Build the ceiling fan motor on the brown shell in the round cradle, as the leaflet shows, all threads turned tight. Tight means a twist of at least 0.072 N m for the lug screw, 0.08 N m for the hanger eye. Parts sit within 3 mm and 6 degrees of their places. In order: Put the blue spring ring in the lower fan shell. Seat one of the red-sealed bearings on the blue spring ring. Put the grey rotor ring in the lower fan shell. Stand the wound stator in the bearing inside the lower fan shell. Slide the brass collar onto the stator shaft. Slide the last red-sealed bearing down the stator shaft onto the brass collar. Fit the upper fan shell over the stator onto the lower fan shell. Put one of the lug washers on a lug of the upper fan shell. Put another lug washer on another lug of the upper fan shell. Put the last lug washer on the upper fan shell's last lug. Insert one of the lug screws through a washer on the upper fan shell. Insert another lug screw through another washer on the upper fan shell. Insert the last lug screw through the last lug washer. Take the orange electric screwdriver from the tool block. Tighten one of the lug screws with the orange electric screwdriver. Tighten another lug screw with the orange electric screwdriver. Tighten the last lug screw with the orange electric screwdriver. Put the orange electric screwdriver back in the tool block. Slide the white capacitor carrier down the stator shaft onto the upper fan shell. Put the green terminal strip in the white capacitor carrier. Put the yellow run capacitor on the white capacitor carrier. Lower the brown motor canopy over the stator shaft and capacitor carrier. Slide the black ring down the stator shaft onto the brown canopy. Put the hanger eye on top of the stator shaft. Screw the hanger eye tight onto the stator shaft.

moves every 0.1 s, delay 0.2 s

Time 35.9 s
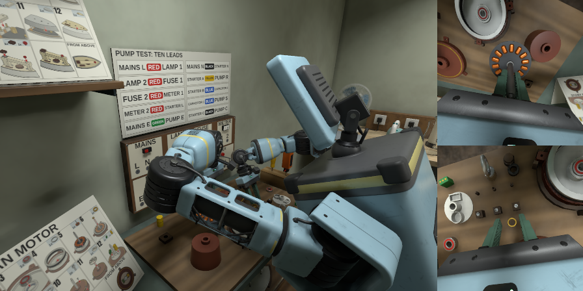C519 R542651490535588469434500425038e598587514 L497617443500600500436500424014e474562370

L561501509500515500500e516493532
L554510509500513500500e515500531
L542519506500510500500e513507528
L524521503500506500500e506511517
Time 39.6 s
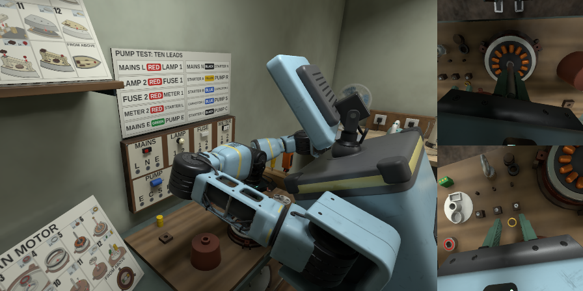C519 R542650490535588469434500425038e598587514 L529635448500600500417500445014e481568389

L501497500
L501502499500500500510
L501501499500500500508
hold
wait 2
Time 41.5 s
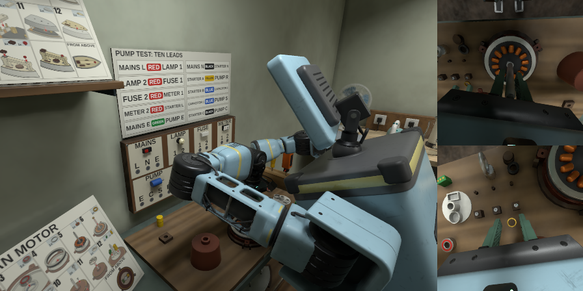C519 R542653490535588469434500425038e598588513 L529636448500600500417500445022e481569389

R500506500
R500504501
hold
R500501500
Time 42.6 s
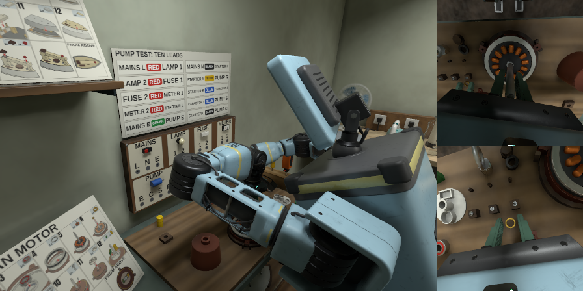C519 R542656489535588469434499425024e597590513 L529636448500600500417500445022e481569389

hold
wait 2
L500493500e502492499
L500483500
L500466501
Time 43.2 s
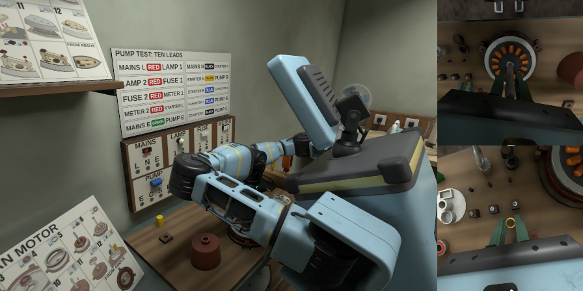C519 R542656490535588469434500425021e597590513 L529635447500600500417500445022e481569389

L499453500500498500500
L498448498499489499500
L495453494498477498500e504472487
L487468487497466498500
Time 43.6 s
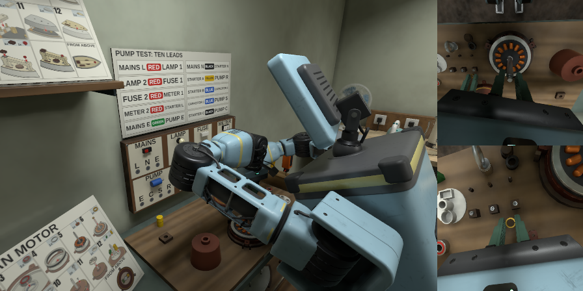C519 R542656490535588469434500425021e597590513 L529617447500600500421500439022e483559386

L480484480497460498500
L478493478498457497500
R500499500 L479496478499457497505e489493465
R500494500 L480497480499457497500e490494465
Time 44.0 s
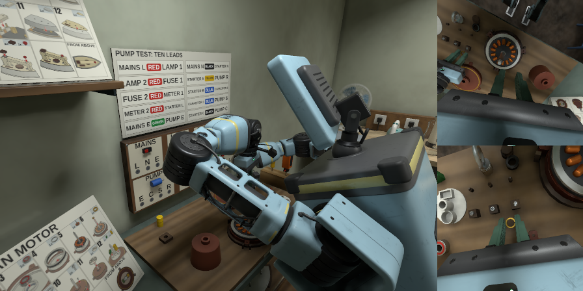C519 R542656490535588469434500425021e597590513 L523607441504600498458500409022e481553379

R500485500 L481498481500457497506e492495465
R499468500500497500500 L481498482500457496500e493496465
R500455500500493499500 L481498482501457496505e495497465
R498445497500490500500 L481498483502457497500e496498464
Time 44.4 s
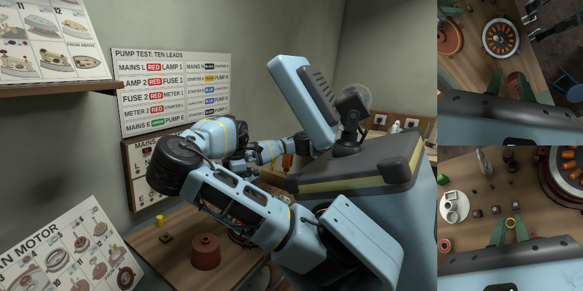C519 R542649490536588469435500424021e598587513 L513606432510599503529500404032e476550360

R498445491499489500500e493470494 L481500482502457498505e498499465
R495450480500487500500e487464488 L480499483502457498500e498502466
R491457467500486500500e481465483 L479499483502457498500e496509467
R489464457500486499500e476467477 L478500481503457499500e495516468
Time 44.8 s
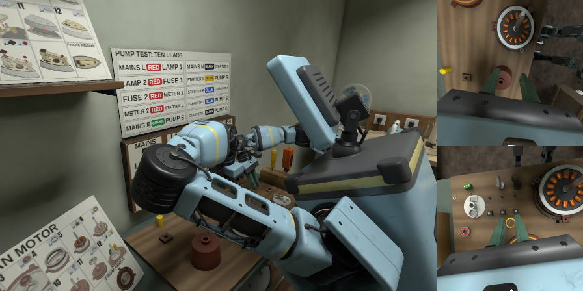C519 R541629487539588474446500416021e597577512 L506606425510599512575500434042e475549348

R487471452499486500500e474473474 L477499480503456499500e497514468
R487477450499487500500e473482473 L476499480503457500500e498515470
R487480449499487500500e471488471 L474500478503456501503e500514471
R487485451500490500500e472493471 L472503475503457501500
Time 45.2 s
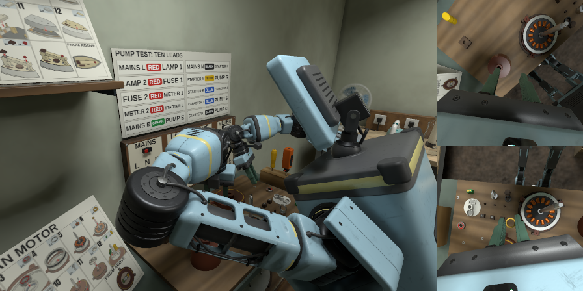C519 R536613466544588485468500405021e584561500 L495605416500598521600500501042e473556331

R488489456500492500500e476494473 L472503475503461501500e502516473
R492499469499495500500e484500482 L480508481502474501500
R496507485e491504492 L489513490501488501500
R499510496e497503498 L496512497
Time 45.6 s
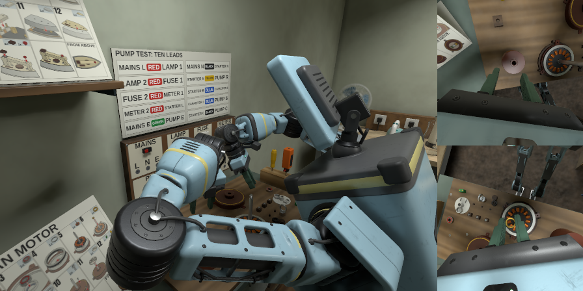C519 R531609447546588490480500402021e574559489 L484607406487597522585499552045e474563320

R500507500e499502500 L499507500
Re500502501 L500503500
R500501500
hold
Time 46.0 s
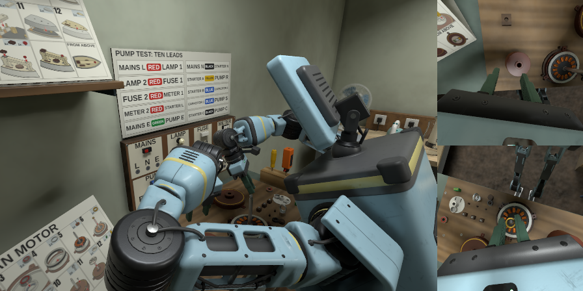C519 R531612446546588490480499402021e573560489 L483611405486597522584500555045e474564319

hold
R501501500
R501504500
R501507500
R501510500
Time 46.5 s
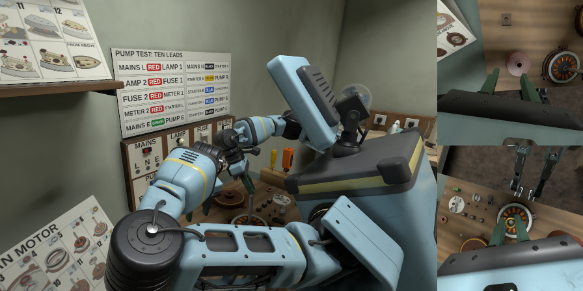C519 R531612446546588490480499402021e573561489 L483611405486597522584500555045e474564319

R501512500
R501514500
R500516500
R500519500
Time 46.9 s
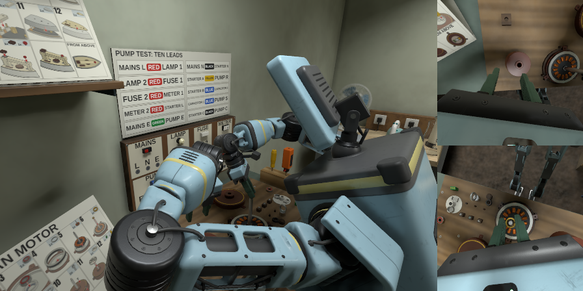C519 R532618446546588490480499402021e573564490 L483611405486597522584500555045e474564319

R500524500
R500527500e497510500
R500530500
R500532500
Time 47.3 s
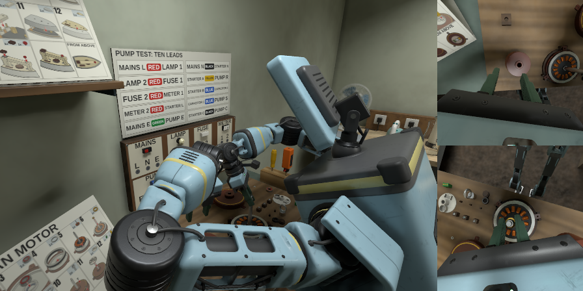C519 R531626446546588489480499402021e572567491 L483611405486597522584500555045e474564319

R500533500
R501530500
R500524500
R500517500
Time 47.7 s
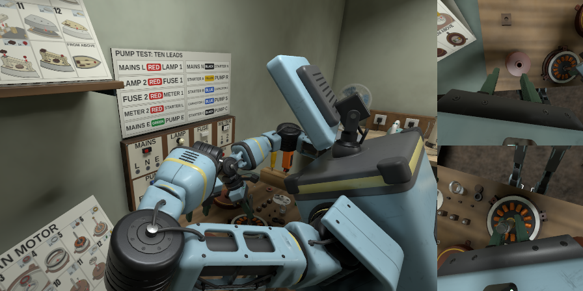C519 R531640446546588489480499402021e571574491 L483611405486597522584500555045e474564319

R500509500
R500504500
hold
R500501500501499500500
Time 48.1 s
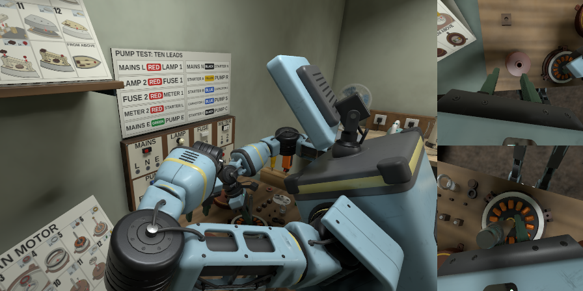C519 R531646446546588489480499402021e570579491 L483611405486597522584500555045e474564319

hold
R500500500500500500500
hold
hold
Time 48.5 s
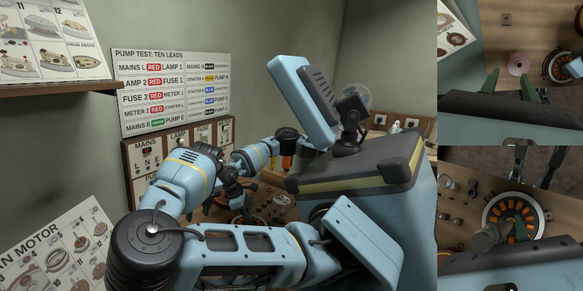C519 R531646446546588491480500402021e570579491 L483611405486597522584500555045e474564319

R500501500500500500510
R500501500500500500509
hold
hold
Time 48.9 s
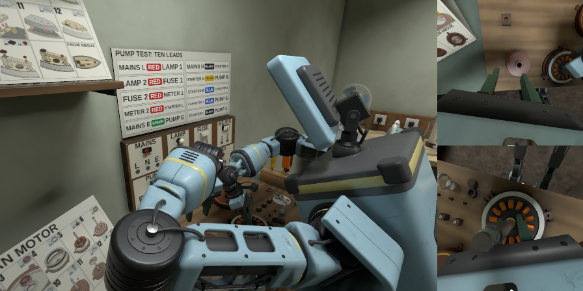C519 R531647446546588490480499402030e570579491 L483611405486597522584500555045e474564319

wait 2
R497494501
R492484502
R484469503500501500500e495484491
R478457505500505500500e494478488
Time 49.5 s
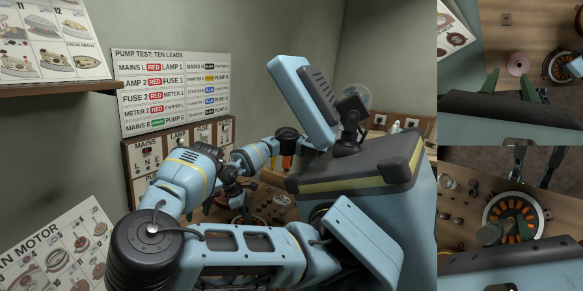C519 R530643447546588490480499402030e570578490 L483611405486597522584500555045e474564319

R480454511500519500500e504477499
R489462518501534500500
R503478528501542500500
R514492534500545501500
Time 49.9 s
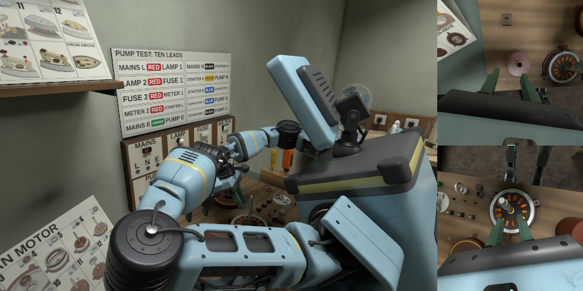C519 R523627450543588482462500408030e569571488 L483611405486597522584500555045e474564319

R519501535500545501500e554493544
R519503534500545500505
R518504532500544500500
R517505532500544500506e558495526
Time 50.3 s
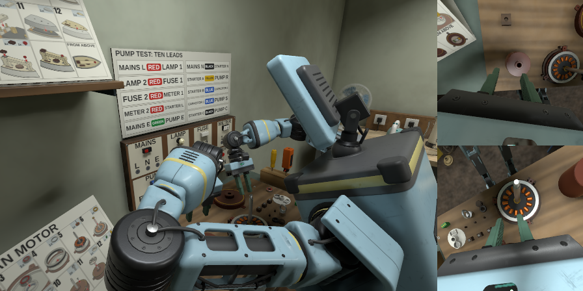C519 R529624466519589458409499459032e593566508 L483611405486597522584500555045e474564319

R517505532501545500500e557494520
R516504531501545499504e555493514
R516505532500545500500e553492509
R517506533500544500504
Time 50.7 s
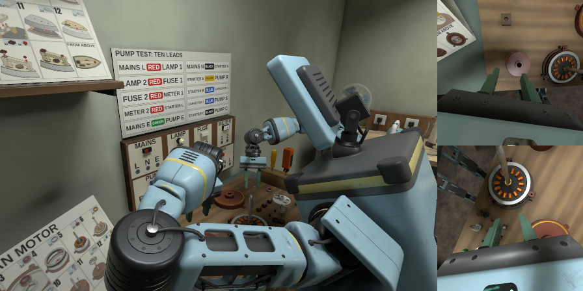C519 R536626480488589456403500525042e617564517 L483611405486597522584500555045e474564319

R518506534501544500500
R518506535501545499505e545505502
R519506535500545499500e543515502
R520508537500545500500e538517500
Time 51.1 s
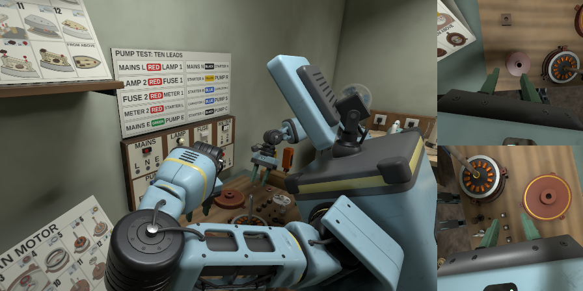C519 R544629494463589472439500579051e638563519 L483611405486597522584500555045e474564319

R521508538501545500500e532515498
R523509539501546499500e529516498
R525511541501546499500
R526515542501545500500
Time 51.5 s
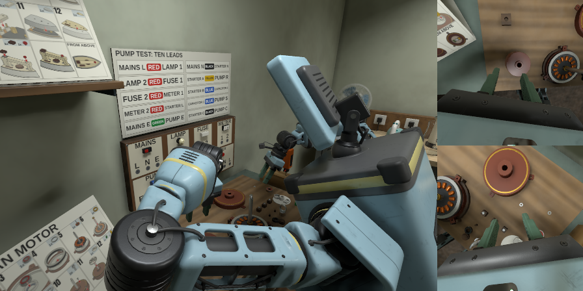C519 R552632508454589497493500600051e651568518 L483611405486597522584500555045e474564319

R525524537500543500500
R521531529500538500500
R512530517501524500500
R505524506501510499500
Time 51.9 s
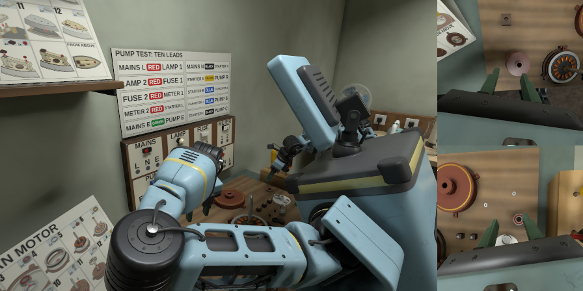C519 R562640524462589524554501584051e659574518 L483611405486597522584500555045e474564319

R501515500500503499500
R500509500500501500500
hold
hold
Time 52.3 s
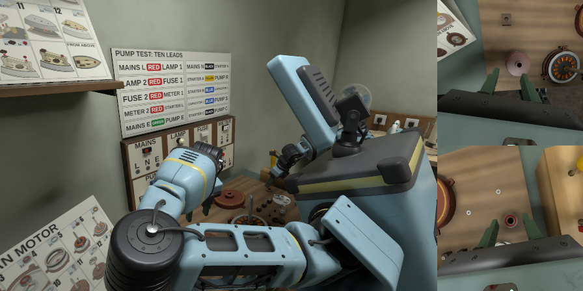C519 R564649527466589530567500575051e656578519 L483611405486597522584500555045e474564319

hold
R499504500
R498508500
R498511500
R498511500
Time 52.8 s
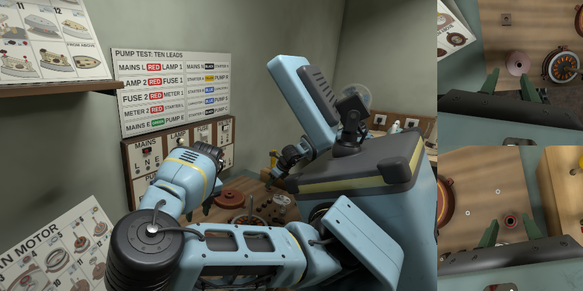C519 R564650527466589530566500575051e655578519 L483611405486597522584500555045e474564319

R499510500
R500508500
R500505500
R500503500
